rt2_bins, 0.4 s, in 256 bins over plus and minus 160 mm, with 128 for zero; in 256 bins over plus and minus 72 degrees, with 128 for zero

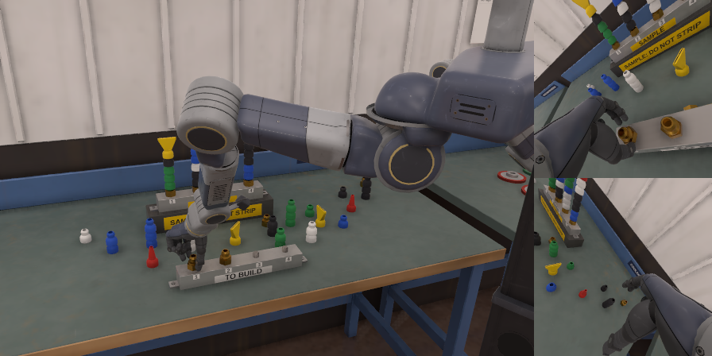R 407 -417 1107, 0 0 -100, 100 0 0, 96, tips 15 -12 123, 24 105 124, 6 106 125, -10 40 66, -21 39 60. L 561 257 910, 3 0 -100, -99 15 -3, 40, tips 15 -19 125, 24 -74 125, 6 -74 126, -10 -40 66, -21 -39 59. Base. Camera -221 866 1555, 61 -68 -40, -74 -67 2

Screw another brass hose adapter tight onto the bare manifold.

0 128 128 128 128 128 128 0 128 128 128 128 128 128 128 128 128 128 128 128 128 128 128 127 128 127 127 129 212 148 128 128 128 128 128 128 128 128 128 128 128 128 128 128 128 128 128 128
